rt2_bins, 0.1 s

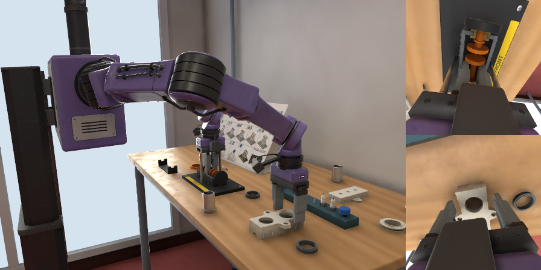R 475 -424 43, 0 0 -100, -3 -100 0, 76. L 457 -20 54, -2 0 -100, -100 3 2, 18. Base. Camera -73 -1070 416, 42 89 -19, 90 -44 -4

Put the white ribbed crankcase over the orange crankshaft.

0 128 128 127 128 128 128 50 128 128 131 128 128 128 207 128 128 128
